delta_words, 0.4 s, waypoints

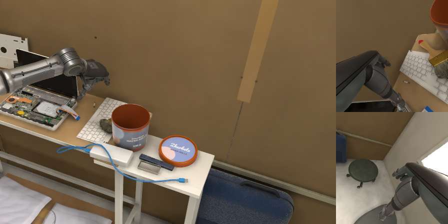R 411 834 126, 0 100 0, 90 0 43, 114, tips 18 -13 147, 25 124 148, 5 125 149, -15 125 145, -33 123 122. L -203 979 1243, -16 95 25, -73 6 -68, 80, tips 18 12 147, 18 -120 149, 8 -52 89, -12 -48 79, -25 -47 71. Camera 1067, 6 65 76, 100 -9 0

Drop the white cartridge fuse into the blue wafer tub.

R right 0 tipaway 0 L right 0 close 10t500492501i500504500m500500500r500500500l501500500
